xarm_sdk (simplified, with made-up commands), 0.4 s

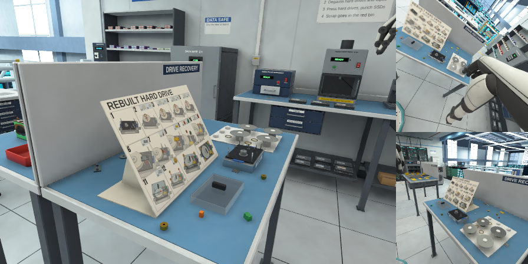R 350 -365 414, 0 0 -100, 100 0 0, 136, tips 21 -16 175, 30 148 177, 6 149 178, -18 150 173, -40 147 146. Base. Camera 439 626 369, 54 -78 -31, -81 -58 4
arm.set_servo_cartesian([349.8, -365.2, 414.3, -180.0, 0.0, 90.0])
arm.set_gripper_position(850)
arm.move_thumb(21.2, -15.5, 175.3)
arm.move_index(29.9, 148.4, 177.0)
arm.move_middle(5.6, 149.2, 177.9)
arm.move_ring(-17.8, 149.7, 172.7)
arm.move_little(-39.9, 147.0, 145.9)
base.move(0.0, 0.0, 0.0)

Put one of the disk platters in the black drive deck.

arm.set_servo_cartesian([349.6, -365.3, 414.6, -180.1, -0.1, 90.0])
base.move(58.1, 2.5, 2.5)
